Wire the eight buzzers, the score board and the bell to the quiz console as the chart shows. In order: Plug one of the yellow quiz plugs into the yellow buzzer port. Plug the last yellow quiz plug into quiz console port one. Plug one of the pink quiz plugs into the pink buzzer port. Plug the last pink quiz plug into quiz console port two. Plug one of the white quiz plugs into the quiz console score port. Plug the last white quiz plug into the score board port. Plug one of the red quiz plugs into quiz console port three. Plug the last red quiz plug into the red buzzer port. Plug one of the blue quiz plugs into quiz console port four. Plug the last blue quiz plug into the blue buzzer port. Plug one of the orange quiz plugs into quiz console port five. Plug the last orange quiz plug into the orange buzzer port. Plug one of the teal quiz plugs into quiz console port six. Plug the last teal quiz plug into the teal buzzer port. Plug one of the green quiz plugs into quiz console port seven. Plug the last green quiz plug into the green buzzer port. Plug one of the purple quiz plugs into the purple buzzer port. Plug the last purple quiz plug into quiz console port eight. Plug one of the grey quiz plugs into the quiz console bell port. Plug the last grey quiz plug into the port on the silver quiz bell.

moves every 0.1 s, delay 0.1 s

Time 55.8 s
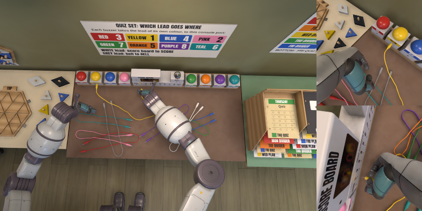C578 R478793334430555545561579498000t525543633i528569636m509555579e557711218 L407787304563578498570442459009t524463633i526421636m508446593e329758201

Ri500496498
hold
hold
hold
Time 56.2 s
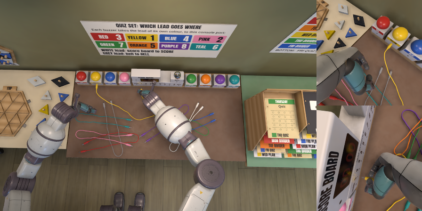C578 R478793334430555545561579498000t525543633i527569636m509555579e557711218 L407787304563578498570442459009t524463633i526421636m508446593e329758201

hold
hold
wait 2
R499498501502505500500
R498497502504509500500
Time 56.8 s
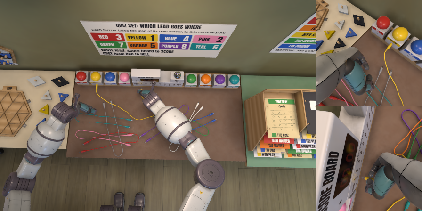C578 R478793334431555547561579497000t525543633i527569636m509555579e558711218 L407787304563578498570442459009t524463633i526421636m508446593e329758201

R498498504503507500500t501504498
R499500505
R500500506
R500500506
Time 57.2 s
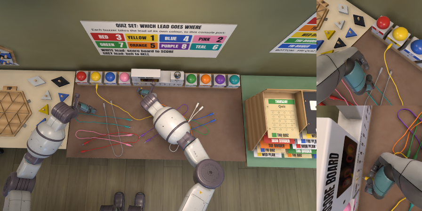C578 R478792336434553553560580496000t525543633i527569636m509555579e557711218 L407787304563578498570442459009t524463633i526421636m508446593e329758201

R500500506
R500500506
R500500505
R500499504
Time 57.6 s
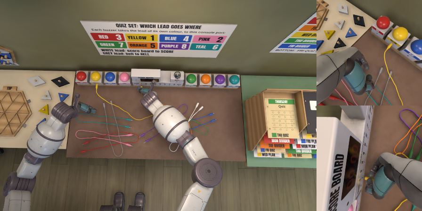C578 R478792339434553552560580496000t525543633i527569636m509555579e555712219 L407787304563578498570442459009t524463633i526421636m508446593e329758201

hold
Rt501505498i501495497
Rt500506497i501494496
Rt501507497i502493496
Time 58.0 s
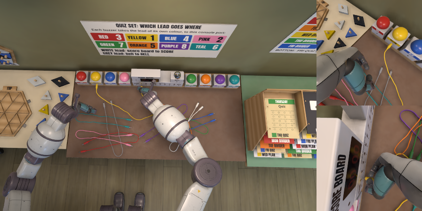C578 R478792339434553553560580496000t525543633i527569636m509555579e555712219 L407787304563578498570442459009t524463633i526421636m508446593e329758201

Rt501508496
R500500502t502513493i503487492m500500501
R499499503t502519490i503481488
R499499505t503519490i502481487
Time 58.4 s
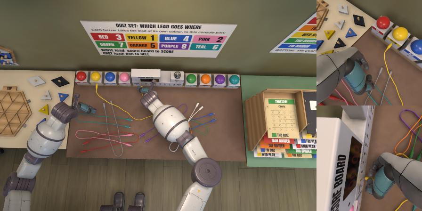C578 R478793339434553552560580495000t524544633i530569636m509555579e555712219 L407787304563578498570442459009t524463633i526421636m508446593e329758201

R499498505t503520490i501479487
R499499505t505519490m500500499
R499499505i504479486
R499499505
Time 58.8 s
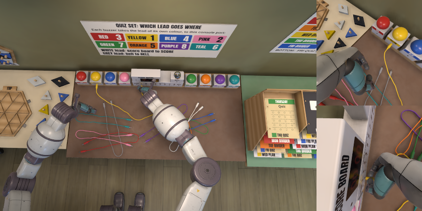C578 R478792340434553553560580496000t523544633i527569637m509555579e554712220 L407787304563578498570442459009t524463633i526421636m508446593e329758201

R500499506
R500500507
R499499507
R500499508e495496504
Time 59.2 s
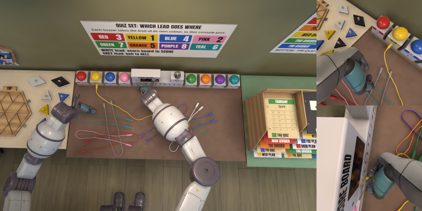C578 R477792341434553552560580496000t523545633i527569637m509555579e553712220 L407786303563578498570442459009t524463633i526421636m508446593e329758201

R500498509
R500498509
R499498508
hold
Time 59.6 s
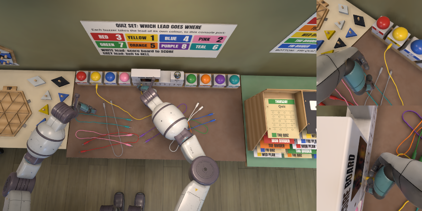C578 R477792342434553552560580495000t523545633i527569637m509555579e552711221 L407786303563578498570442459009t524463633i526421636m508446593e329758201

R500498508t504519489
hold
R500498507
hold
hold
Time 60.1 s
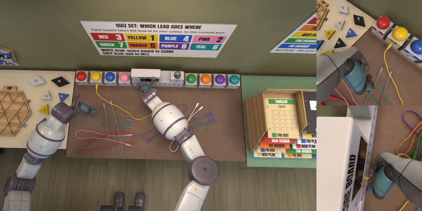C578 R477792343434553553560580495000t522545632i527569637m509555579e552711221 L407786303563578498570442459009t524463633i526421636m508446593e329758201

R500499504
R500499502
R500499500
R501500498
hold
R500500498t504518491i504481487
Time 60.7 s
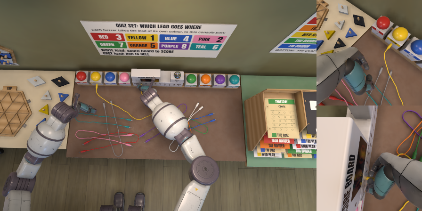C578 R477792342434553553560580496000t523544633i527569637m509555579e552711221 L407787304563578498570442459009t524463633i526421636m508446593e329758201

Rt504518490i504480487
Rt504519490i505479486
Rt504519489
Rt502510495i502489493
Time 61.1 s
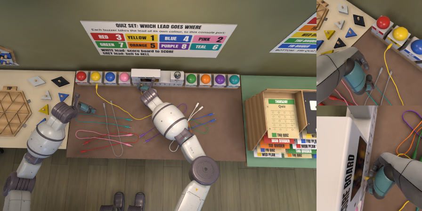C578 R477792342434553553560580496000t523544633i527569637m509555579e552711221 L407787304563578498570442459009t524463633i526421636m508446593e329758201

R500500500t501500500i501500500
Rt500499500i500501500
Ri500501500
R499500501t500499500i500502500
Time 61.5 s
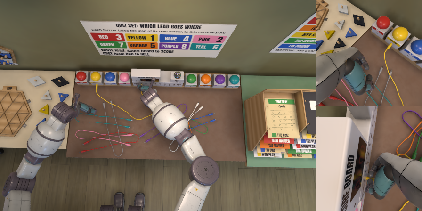C578 R478792342434553553560580496000t523543633i527570637m509555579e552711221 L407787304563578498570442459009t524463633i526421636m508446593e329758201

Rt500498500
R502498497t500494500i500506500m500500501
R507494491t501492500i499511499m500499507
R508488485i499509498m500500507
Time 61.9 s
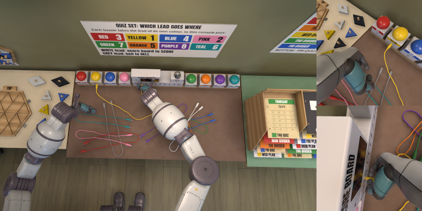C578 R478792342434553553560580496005t523540633i528574637m509555579e554711220 L407787304563578498570442459009t524463633i526421636m508446593e329758201

R504482479t501497500i499504499m500500507
R497478472500499498500t500501500m500500507e520484490
R492475466500498495500m500499506e518480491
R490477463499496491500m500500504e514478494
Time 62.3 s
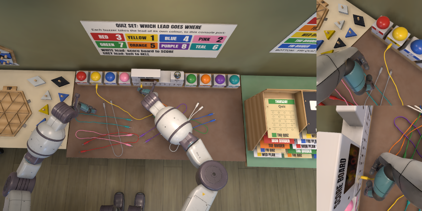C578 R479785332435554553562579496011t524536633i526581636m509554590e562705215 L407787304563578498570442459009t524463633i526421636m508446593e329758201

R492484463499494487500m500500502
R496491467499493486500
R497495475499494488500
R499496485499496493500
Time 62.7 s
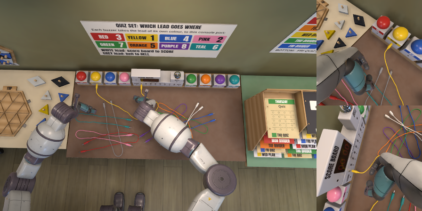C578 R476779318441565548574567501010t524537633i526580636m509554592e566699214 L407787304563578498570442459009t524463633i526421636m508446593e329758201

hold
R500500499
hold
hold
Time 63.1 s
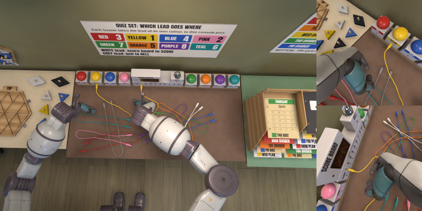C578 R476778315442567546577564503010t524537633i526580636m509554592e566699214 L407787304563578498570442459009t524463633i526421636m508446593e329758201

L505497495501503502500
L510494489503507503500
L516491482505511505500
L520489477507513506500
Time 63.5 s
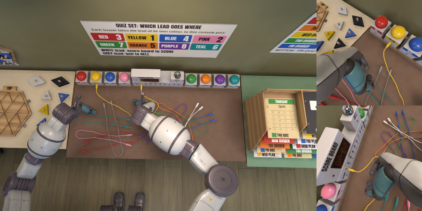C578 R476778315442567546577564503010t524537633i526580636m509554592e566699214 L411785300560580496569446451009t524463633i526421636m508446593e328758201

L523487474508515506500
L523487474509515506500
R500500500500500499500 L523489474509516505500
L523492474509516505500e493497498
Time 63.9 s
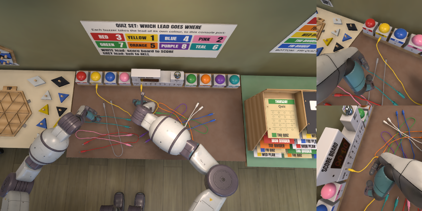C578 R476778315443568546577564503010t524537633i526580636m509554592e566699214 L420780289551586495561460431009t524463633i526421636m508446593e326758199

L523496475509516504500e492498497
L522498475509516503500e493499495
L521502475509516503500
L520504475510516502500
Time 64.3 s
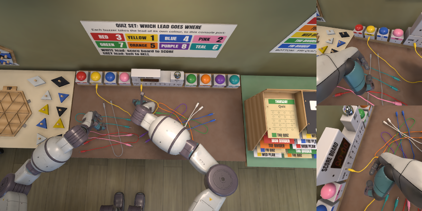C578 R476778315443568546577563503010t524537633i526580636m509554592e566699214 L427779280545589495547472417009t524463633i526421636m508446593e323757198

L520509476510516501500
L520512476510516500500
L520514477510516500500
L519516476510516500500
